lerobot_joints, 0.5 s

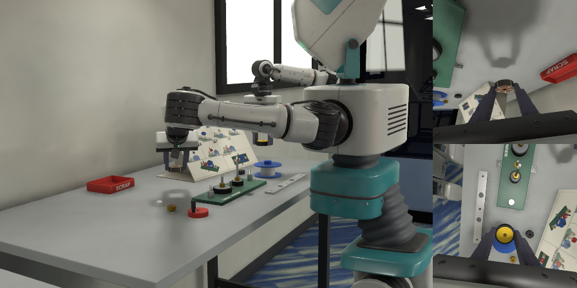R joints 109 42 -90 99 -74 100 -36, 451 -192 140, 0 -1 -100, 100 9 0, 48. L joints 103 46 -108 98 -87 34 8, 612 101 87, 51 -53 -68, 71 70 -1, 48. Torso joints 288. Base. Camera -409 1271 394, 58 -80 -15, -81 -59 -2
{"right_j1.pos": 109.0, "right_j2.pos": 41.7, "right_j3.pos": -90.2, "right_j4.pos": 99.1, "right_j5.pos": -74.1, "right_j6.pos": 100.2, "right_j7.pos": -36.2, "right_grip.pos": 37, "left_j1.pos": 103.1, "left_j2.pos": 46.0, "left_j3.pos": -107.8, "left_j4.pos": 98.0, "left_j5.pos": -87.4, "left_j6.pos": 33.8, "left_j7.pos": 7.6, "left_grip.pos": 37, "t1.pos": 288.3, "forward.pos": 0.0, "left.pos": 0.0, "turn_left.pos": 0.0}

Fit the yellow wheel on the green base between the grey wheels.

{"right_j1.pos": 109.0, "right_j2.pos": 22.0, "right_j3.pos": -88.1, "right_j4.pos": 90.7, "right_j5.pos": -72.2, "right_j6.pos": 98.5, "right_j7.pos": -24.7, "right_grip.pos": 29, "left_j1.pos": 102.0, "left_j2.pos": 37.0, "left_j3.pos": -110.2, "left_j4.pos": 83.5, "left_j5.pos": -103.8, "left_j6.pos": 35.7, "left_j7.pos": 34.1, "left_grip.pos": 29, "t1.pos": 288.3, "forward.pos": 0.0, "left.pos": 0.0, "turn_left.pos": 0.0}
